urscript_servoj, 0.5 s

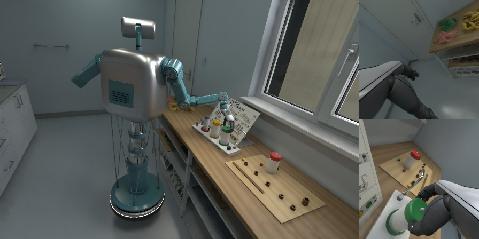R joints 34 2 73 101 -62 -88 53, 184 -621 150, 0 0 -100, -77 -64 0, 51, tips 10 16 124, 25 81 125, 8 84 125. L joints -22 47 46 125 62 -83 1, 329 481 281, 0 0 -100, -100 0 0, 96, tips 15 12 123, 21 -106 124, 4 -106 125. Torso joints 428. Base. Camera -1023 -697 741, 85 31 -43, 38 -92 8
servoj([0.5908, 0.0274, 1.2710, 1.7677, -1.0760, -1.5418, 0.9310]) # right
rq_move(118) # right
set_thumb([0.010, 0.016, 0.124]) # right
set_index([0.025, 0.081, 0.125]) # right
set_middle([0.008, 0.084, 0.125]) # right
servoj([-0.3817, 0.8248, 0.8015, 2.1737, 1.0775, -1.4534, 0.0149]) # left
rq_move(0) # left
set_thumb([0.015, 0.012, 0.123]) # left
set_index([0.021, -0.106, 0.124]) # left
set_middle([0.004, -0.106, 0.125]) # left
set_torso([0.428])
set_base([0.000, 0.000, 0.0000])

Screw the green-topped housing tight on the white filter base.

servoj([0.6293, 0.0509, 1.2860, 1.7118, -1.1392, -1.5654, 1.0315]) # right
rq_move(160) # right
set_thumb([0.022, 0.045, 0.118]) # right
set_index([0.022, 0.065, 0.123]) # right
set_middle([0.006, 0.067, 0.122]) # right
servoj([-0.3807, 0.8262, 0.7994, 2.1744, 1.0764, -1.4536, 0.0172]) # left
